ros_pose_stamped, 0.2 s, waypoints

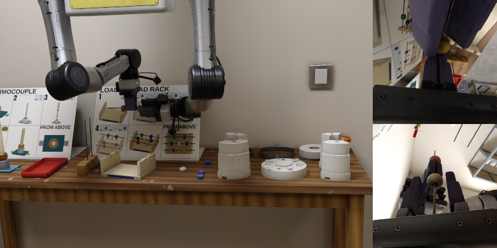R 222 12 1068, 1 100 0, -87 1 -50, 34. L 223 59 1072, 0 0 -100, -100 0 0, 2. Base. Camera -1476 -435 1379, 96 17 -21, 16 -99 -4
right_pose: {position: {x: 0.2222, y: 0.0119, z: 1.0685}, orientation: {x: -0.611, y: 0.355, z: 0.352, w: 0.614}}
right_gripper: {position: 0.0338}
left_pose: {position: {x: 0.2231, y: 0.0594, z: 1.0723}, orientation: {x: 0.706, y: -0.708, z: -0.001, w: 0.002}}
left_gripper: {position: 0.0017}
base: {forward: 0.0000, left: 0.0000, turn_left: 0.000}

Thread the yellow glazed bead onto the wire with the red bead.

right_pose: {position: {x: 0.2212, y: -0.0251, z: 1.0686}, orientation: {x: -0.613, y: 0.357, z: 0.350, w: 0.611}}
left_pose: {position: {x: 0.2231, y: 0.0589, z: 1.0724}, orientation: {x: 0.706, y: -0.708, z: 0.000, w: 0.002}}
left_gripper: {position: 0.0000}
base: {forward: 0.0000, left: -0.0002, turn_left: 0.000}
